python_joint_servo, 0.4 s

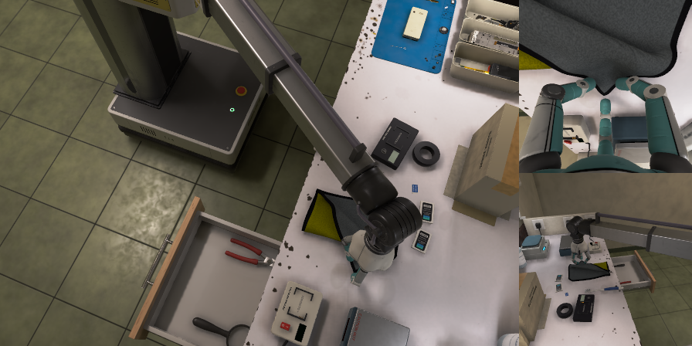R joints 37 243 243 -8 -84 -5, 788 -601 279, 0 -17 -99, 85 -52 9, 34, tips 0 -25 146, 22 13 147, -22 12 147. Torso joints 531. Camera 637 -836 1242, -14 35 -93, 93 36 0
arm.servo_j([0.649, 0.243, 0.243, -0.133, -1.471, -0.082])
arm.gripper.move(0.034)
arm.move_thumb(0.000, -0.025, 0.146)
arm.move_index(0.022, 0.013, 0.147)
arm.move_middle(-0.022, 0.012, 0.147)
torso.move(0.531)

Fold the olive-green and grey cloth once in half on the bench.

arm.servo_j([0.681, 0.257, 0.257, -0.003, -1.573, -0.120])
arm.gripper.move(0.036)
arm.move_thumb(0.000, -0.026, 0.146)
arm.move_middle(-0.022, 0.013, 0.147)
